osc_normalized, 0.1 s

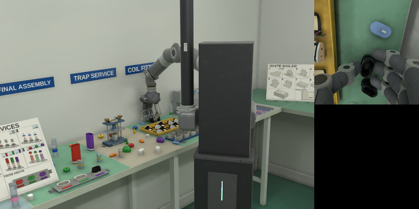R 581 526 832, 0 0 -100, 47 88 0, 19, tips 0 -21 175, 30 19 177, 0 21 179, -30 19 177. Base. Camera -1360 -130 1434, 92 30 -24, 30 -95 -3

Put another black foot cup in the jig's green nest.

[-0.042, 0.011, 0.098, 0.000, 0.000, -0.028, 0.94, 0.000, 0.000, 0.000, 0.000, 0.000, 0.000, 0.000, 0.000, 0.000, 0.000, 0.000, 0.000, 0.000, 0.000, 0.000]
